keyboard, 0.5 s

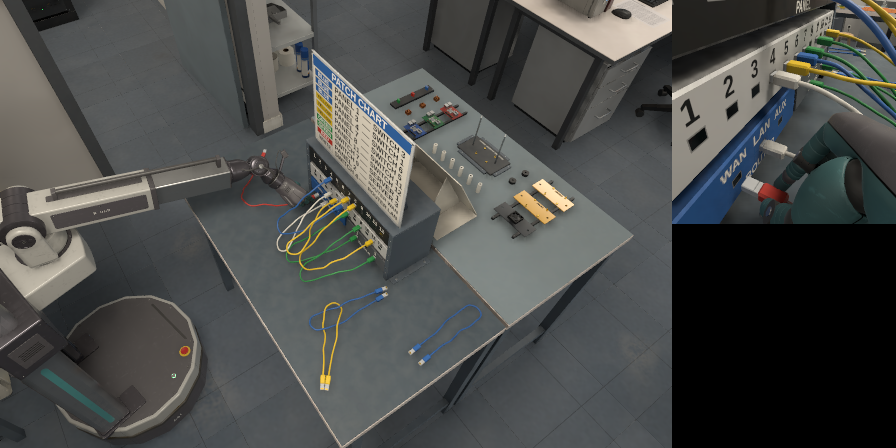R -94 1340 1108, 44 82 36, 63 1 -78, 0, tips 18 37 123, 16 61 122, 7 32 70, -8 29 64, -17 31 56. Base. Camera 1400, 0 80 59, 100 0 0

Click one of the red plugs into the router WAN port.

> d5 r1 w5
